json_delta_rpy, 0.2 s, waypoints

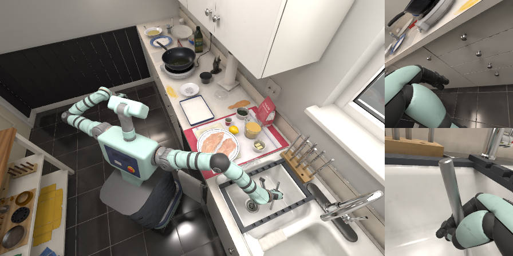R 238 -836 859, 58 -1 -82, 6 -100 5, 0, tips 10 45 100, 17 35 102, 2 43 103. L 396 360 960, 0 0 -100, -100 0 0, 81, tips 13 10 103, 18 -89 104, 3 -89 105. Base. Camera -222 -579 1906, 52 29 -80, 43 -90 -5

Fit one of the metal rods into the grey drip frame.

{"right": {"position": {"x": -3.8, "y": 2.8, "z": -9.6}, "rotation": {"roll": -1.3, "pitch": 5.4, "yaw": 4.9}, "thumb": {"thumb_x": 6.0, "thumb_y": 19.7, "thumb_z": -12.9}, "index": {"index_x": -2.0, "index_y": -13.7, "index_z": -8.3}, "middle": {"middle_x": 2.2, "middle_y": -6.4, "middle_z": -3.2}}, "left": {"position": {"x": 0.1, "y": 0.0, "z": -0.1}}, "base": {"forward": -0.2, "left": 0.0, "turn_left": 0.0}}
